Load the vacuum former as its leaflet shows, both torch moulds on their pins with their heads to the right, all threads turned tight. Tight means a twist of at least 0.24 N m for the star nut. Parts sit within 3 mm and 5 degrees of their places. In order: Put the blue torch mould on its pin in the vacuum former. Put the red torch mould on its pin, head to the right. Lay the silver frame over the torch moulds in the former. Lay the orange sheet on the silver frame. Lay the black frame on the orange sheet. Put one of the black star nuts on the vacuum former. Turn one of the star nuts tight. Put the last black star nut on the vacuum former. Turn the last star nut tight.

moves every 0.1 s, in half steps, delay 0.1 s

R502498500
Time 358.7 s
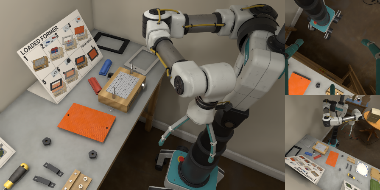C549 R555673349500600500467500405175t500404700i583548700m417548700e525617431

B502503502
B509509507
R500500496 B518518514
B525528520
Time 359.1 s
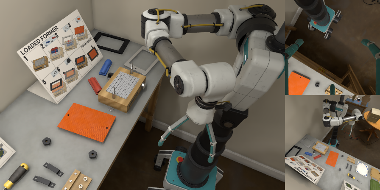C549 R554673348499600500469499405175t500404700i583548700m417548700e523617429

B532536525
B537542530
B541546533
B542547534
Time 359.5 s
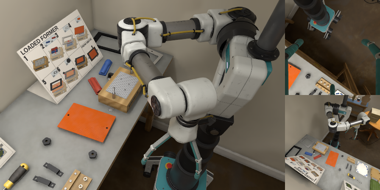C549 R535673329500600500478500402175t500404700i583548700m417548700e497617405

B542546534
B540543533
B537539530
B531534526
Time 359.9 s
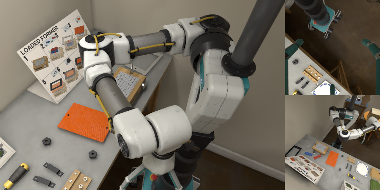C549 R521673311500600500487500401175t500404700i583548700m417548700e478617388

B525527520
B517518513
B508509507
hold
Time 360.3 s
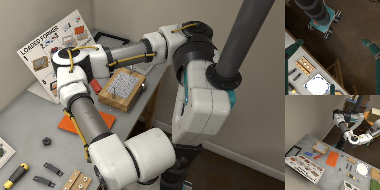C549 R512673298500600501492501400175t500404700i583548700m417548700e463617371

hold
hold
hold
hold
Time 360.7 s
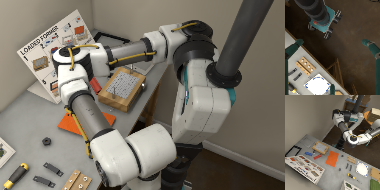C549 R513673300500600500492500400175t500404700i583548700m417548700e463617372

hold
hold
hold
hold
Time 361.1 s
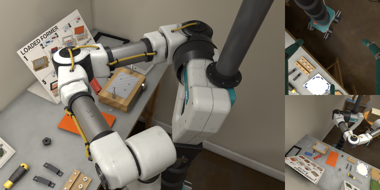C549 R513673299500600500492500400175t500404700i583548700m417548700e463617371

hold
R502500500
R502512500e496490506
R502528500e494490506
R502548500e492500506
R502560500e492518506
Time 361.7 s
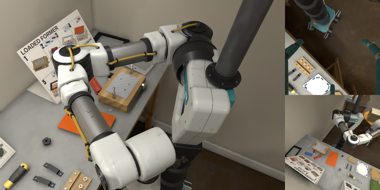C549 R513676299500600500492500400175t500404700i583548700m417548700e463616372

R502564500e492528504
R502560500e492532502
R502552500e492534502
R502536500e494524500
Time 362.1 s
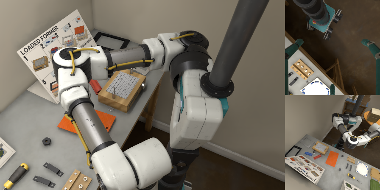C549 R513686300500600500492500400175t500404700i583548700m417548700e462620372

R504518500e498510498
hold
hold
hold
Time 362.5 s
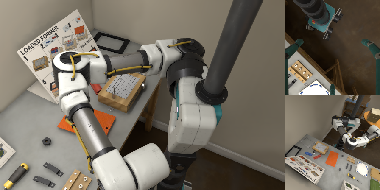C549 R513690299500600500492500400175t500404700i583548700m417548700e461622371

hold
R500476500500510500500t500502500i498499500m502499500
R496454508500524500500t500508500i493496500m507496500
R482444541500546500500t500512500i490494500m510494500
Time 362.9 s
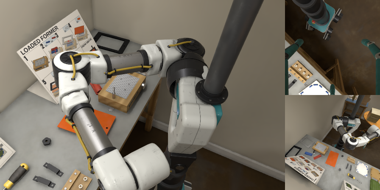C549 R513688300500600500489500401175t500405700i582547700m418547700e461620372

R464452582500568500500t500511500i490494500m510494500
R450470617500588500500t500511500i490495500m509495500
R445484637500598500500t500511500i490495500m510495500
R446496647502604500500t500511500i491495500m509495500
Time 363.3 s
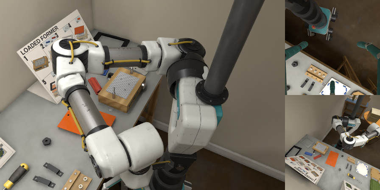C549 R508682310500600500458500409150t500419700i570540700m430540700e458617383

R448502651502604500500t500511500i491494500m509494500
R450508651502606500500t500511500i491494500m509494500
R454512651502606498500t500511500i490494500m510494500
R456514651502606498500t500511500i490495500m510495500
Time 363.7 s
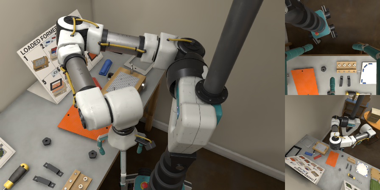C549 R498682335500600499414499449121t500434700i558533700m441533700e456617413

R458514650502606500500t500511500i490494500m510495500e558506691
R460516650502604500500t500511500i490494500m510494500e578506692
R462516650502604500500t500512500i490494500m510494500
R464518650502604500500t500503500i496498500m504498500
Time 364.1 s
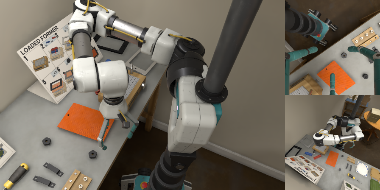C549 R490685363500600499401500515089t500450700i544525700m455526700e468619453

R464520650502606500500t500514498i483490497m517490497
R466520650504606500500t500502500i497499500m503498500
R470522652504606500500t500511498i488493498m512493498
R472524652502604500500t500495501i506504501m494503501
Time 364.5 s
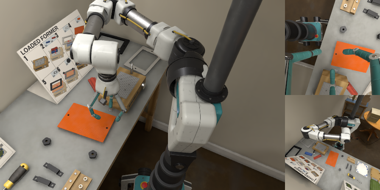C549 R484688386500600499423501563063t500461699i532518698m468518698e485622474

R472524652502604500500
R474524652502604500500t500494501i507504501m493504501
R476526653502606500500
R480528653502606500500
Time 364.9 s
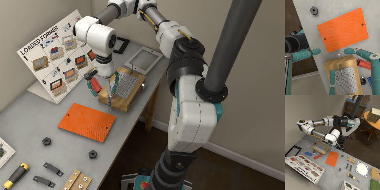C549 R478692415500600499480501598074t500456700i537522699m462521699e519628496

R482528653502606500500
R482530653504604500500
R484530653504604500500
R486534655504604500500
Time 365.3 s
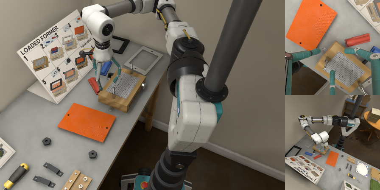C549 R475697437501600499533501594075t500456699i538522699m462522699e537629501

R490536655502606500500
R492538653502606502500
R494542653502606502500e566504498
R498546650504604500500e552506497
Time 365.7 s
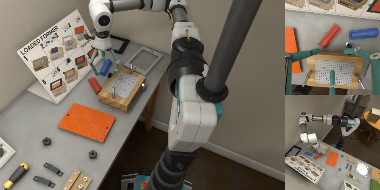C549 R472704467501600499586500552075t500456699i538522699m462522699e555630502

R500552646502602500500
R503558634502592500500
R504564616502580502500
R506562582504556502500
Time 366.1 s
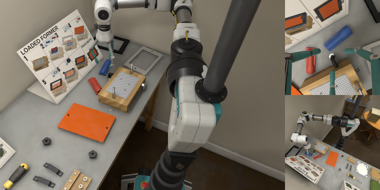C549 R472713491501600499600499497075t500456699i538522699m462522699e560630501

R505552550504536502500
R503532522
R500516508
R502504500
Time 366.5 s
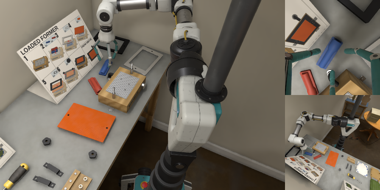C549 R472722499500600500597500477075t500456699i538522699m462522699e560630501

R502500498500500500500
hold
R502496498
hold
hold
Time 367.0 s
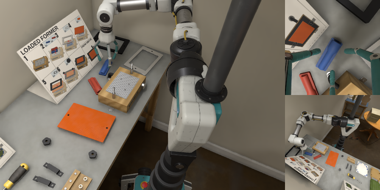C549 R472722500500600500597500476075t500456699i538522699m462522699e560630501

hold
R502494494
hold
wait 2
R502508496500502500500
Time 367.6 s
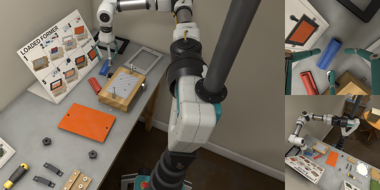C549 R472722499500600500597500476075t500456699i538522699m462522699e560630501

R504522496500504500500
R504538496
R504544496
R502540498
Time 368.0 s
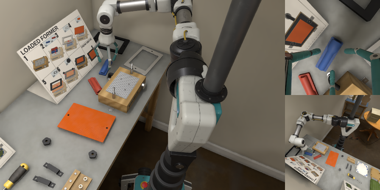C549 R473726499501600500597499475075t500456699i538522699m462522699e559631501

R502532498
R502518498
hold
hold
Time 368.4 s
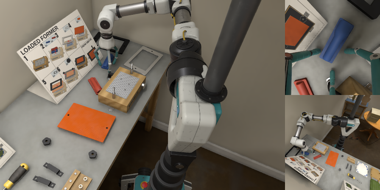C549 R473732499501600500597499474075t500456699i538522699m462522699e558631502

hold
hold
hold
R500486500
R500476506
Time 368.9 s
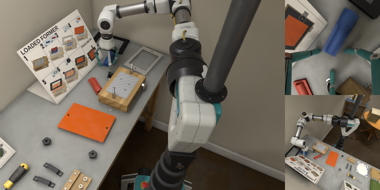C549 R473732499500600500597500475075t500456699i538522699m462522699e558631502

R501472514
R505474522
R506480530
R506486534
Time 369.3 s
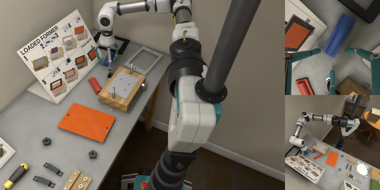C549 R473728502500600500597500475075t500456699i538522699m462522699e559631501

R506492534
R508496534
R508500534
R508504534
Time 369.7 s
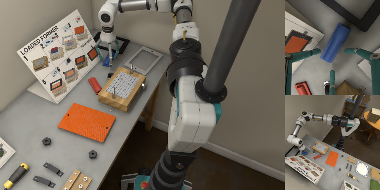C549 R473727508500600500597499474075t500456699i538522699m462522699e560631501

R508510532
R508516530
R507518522
R505520514502500502500
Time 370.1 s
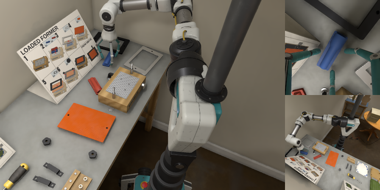C549 R474730514500600500597499474075t500456699i538522699m462522699e559631501

R504514506
hold
hold
hold
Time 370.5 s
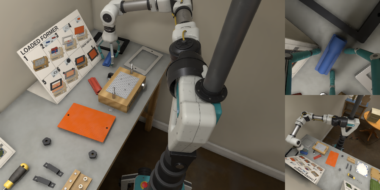C549 R475732515500600500597500475075t500456699i538522699m462522699e559631501

Rt500503500i498499500m502499500
Rt500505500i496497500m504498500
Rt500505500
Rt500505500i496498500m504498500
Rt500505500i496498500m504498500
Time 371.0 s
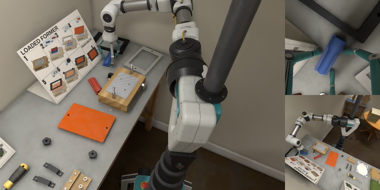C549 R475732515500600500597500475067t500462699i535520699m464520699e559631501

Rt500505500i496498500m504498500
Rt500505500i496498500m504498500
Rt500501500i496498500m504498500
Rt500499500i496498500
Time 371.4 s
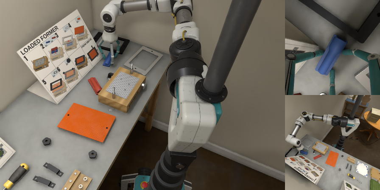C549 R475732515500600500597500475060t500466700i531518699m467519699e559631501

Rt500499500m504498500
Ri501500500m504498500
hold
Rm504498500
hold
Rm504497500
hold
Rm504497500
hold
Rm504497500
hold
Rm504497500
hold
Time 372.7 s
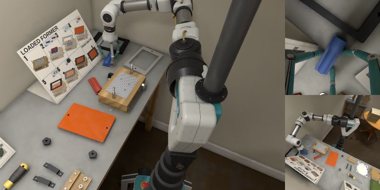C549 R475732515500600500597500475058t500464700i531518699m471517699e559631501

Rm504497500
Rt500505499i495497499m504497499
Rt500509498i490494498m510494498
Rt500511498i488493498m512492497
Ri491494498
Rt500512498i494493499m508492498
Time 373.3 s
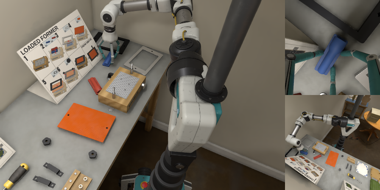C549 R475732515500600500597500475050t500466699i526517698m476516699e559631501

Rt500511498i496493499m506491498
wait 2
R499484490i497492499m505490498
R497468478500502500500
R494450454500504500500
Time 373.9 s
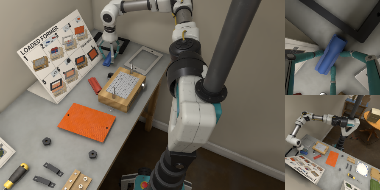C549 R475731514500600500597500474048t500465699i524516699m477516699e560631501

R492440430500506500500
R495434402500508500500i498492498m504490498
R502434382500510500500
R513434367498510500500m503489499
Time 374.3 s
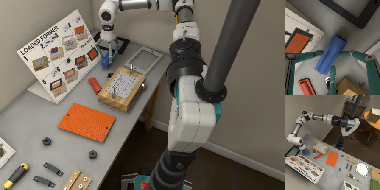C549 R474721500499600501595501470048t500465699i525515698m477515698e562629501

R525438362498510498500e516498499
R537442362498512498500e518500499
R549446363500512498500i499492499m503490498e522502499
R563452366500512498500
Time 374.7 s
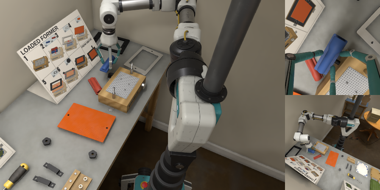C549 R479711478500600501593501464048t500465699i524515698m476514699e564629501

R575458370498510498500
R586470377498508498500
R592480389
R591498407
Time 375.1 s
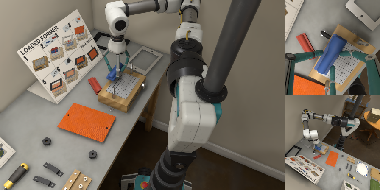C549 R490706460500600501591501460048t500464699i525514698m477514699e568628500

R580514428
R558528453
R537532472
R517524485
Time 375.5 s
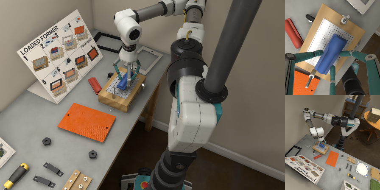C549 R502709449500600500591500459048t500464699i525514698m477514699e574627499

R508512494
hold
hold
hold
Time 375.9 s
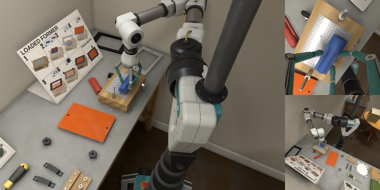C549 R503712448500600500591500459048t500464699i525514698m477514699e574626499

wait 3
R502498496
hold
hold
R504498498500500502500
R506498502500502502500
R508500502
R506506500i500493500
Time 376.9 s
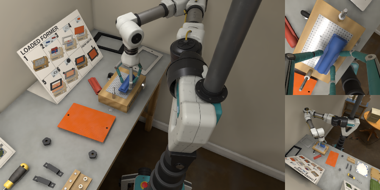C549 R504712448500600500591500459048t500464699i525514698m477514699e576626498

R502510498
R500512498
R500510498
R502510498
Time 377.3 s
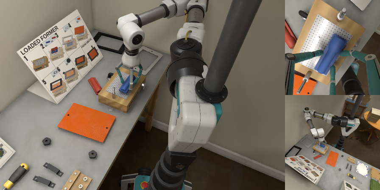C549 R504714448500600500591500458049t500464699i525514699m477514699e576626499

R502510498
R502512498
R502510498e508506498
hold
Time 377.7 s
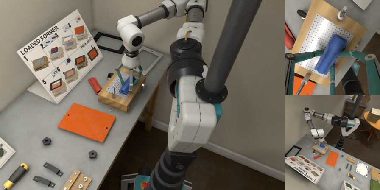C549 R504716448500600500591500458049t500464699i525514699m477514699e575626499

hold
R502498496
hold
hold
hold
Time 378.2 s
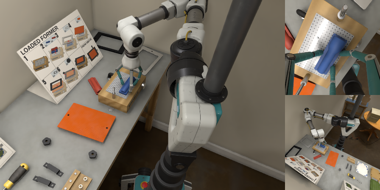C549 R504716448500600500591500458050t500463700i525515699m476515699e575627499

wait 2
Rt500507499i499496499m502495499
Rt500501500i500499500m500499500
Rt500499500i501500500m499500500
Rt500499500i502501500m498501500
Rt500498500i503501500m498501500
Rt500498500i503501500m497501500
Rt500492500i510505500m489505500
Rt500490500i510506501m488506501
Rt500493500i510506501
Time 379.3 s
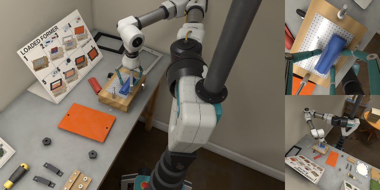C549 R504716448500600500591500458069t500455700i534519699m467519699e576627499

Rt500498500m495503500
Rt500502500i505503500m496502500
Rt500504500m497501500
Ri503503500m499500500
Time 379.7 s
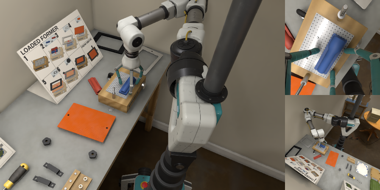C549 R504716448500600500591500458077t500453700i539522699m462522700e575627499

hold
Ri499500500m501499500
Rt500505499i493496499m507496499
R500494498t500508499i490494499m510494499
R500476498500508500500t500504499i494496499m507496499
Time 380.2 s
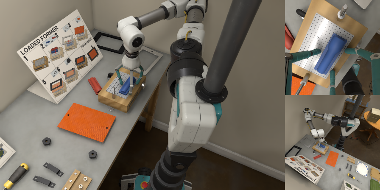C549 R504716448500600500591500458072t500459699i537522699m464522699e576627499

R500450498500520500500t500496500i502501500m497501500
R496416498500552500500t500491501i508504501m490506501
R488392499500584500500t500492501i508504501
R448418509500612500500
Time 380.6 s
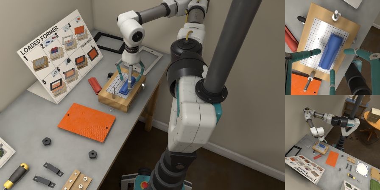C549 R504708448499600500582500443075t500455699i538522699m462522699e577627498

R405464519500626500500i502501500m498501500
R371510527500634498500
R357538530500636498500
R357552528500636500500
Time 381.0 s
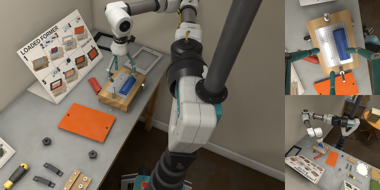C549 R485703453500600500515500401082t500453699i541523699m459524700e559629501

R361560527502636502500
R373566525502630502500
R387570522502622502500e407526491
R423568516502596502500
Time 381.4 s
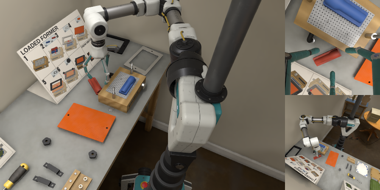C549 R466712457501600500451500413082t500453699i541523699m459524700e544633501

R458558508502570502500
R488540503502540502500
hold
R502506498
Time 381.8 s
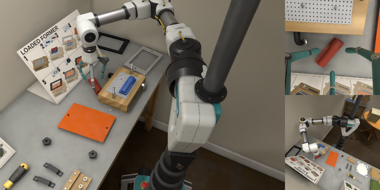C549 R458722459501600501421501438082t500453699i541523699m459524700e535636500

R500500498500502502500
R502498498
hold
R502502498
R500514500
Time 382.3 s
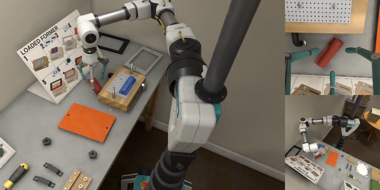C549 R458723459500600500420500440082t500453699i541523699m459524700e535637500

R500528502498500500500
R500540502
R504544500
R506538498
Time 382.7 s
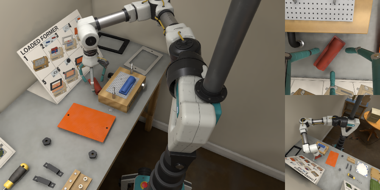C549 R458728459500600500420500440082t500453699i541523699m459524700e535637500

R506526496
hold
hold
hold
